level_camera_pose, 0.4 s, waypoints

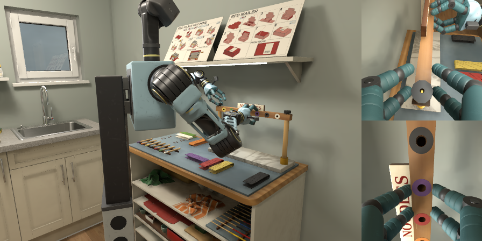R 374 221 1237, 70 -1 71, 1 100 1, 21, tips 18 -18 131, 19 19 131, -19 19 131, -19 -18 130. L 236 177 1419, 56 64 -53, -68 0 -73, 22, tips 19 21 130, 19 -18 130, -19 -21 131, -19 22 131. Base. Camera 1368, 0 20 98, 100 2 0
R594555559570499571501600501021t500500500i500500500m500500500r500500500 L559544605556564447432500427022t500500500i500500500m500500500r500500500 B500500500

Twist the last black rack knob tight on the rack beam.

R594556559570500572500600500006t500532483i501455467m501456469r501546462 L559545605573565481475500403042t500508501i500488502m500492501r500506501 B501500500
